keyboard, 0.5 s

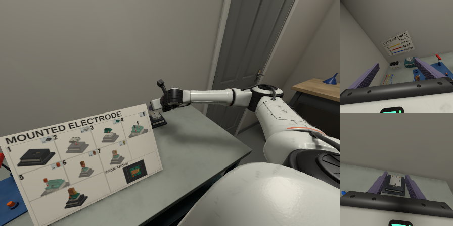R -82 349 584, -39 59 71, 87 -1 50, 65. L -585 33 -173, -78 26 56, 62 34 71, 128. Base. Head -42 34. Camera 1375, 0 56 83, 100 0 0

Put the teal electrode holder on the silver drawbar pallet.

R> a31 r104 s27 k7 q16 l8
